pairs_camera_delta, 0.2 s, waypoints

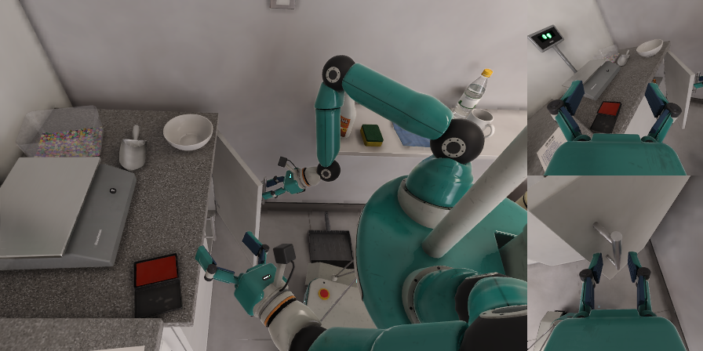R 14 49 1081, -81 28 52, 16 -74 65, 42. L -73 123 565, -63 -56 54, 70 -10 71, 96. Camera 1048, 5 -65 -76

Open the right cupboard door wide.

R: position x=+21 y=+13 z=-15 rotation rx=+0.3 ry=+3.4 rz=+1.7 | L: position x=+0 y=+0 z=+0
